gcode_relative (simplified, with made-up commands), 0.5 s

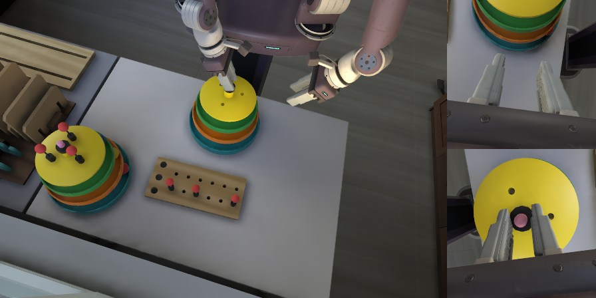R 308 -39 237, 2 40 -92, 100 -8 -2, 26. L 317 147 245, -8 -53 -84, -99 14 0, 40. Base. Camera 837 -24 887, -44 0 -90, -16 98 8

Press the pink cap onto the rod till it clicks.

T1 G91 G1 X-0.2 Y1.0 Z12.9 A-1.2 B-0.1 C0.0 S25.9
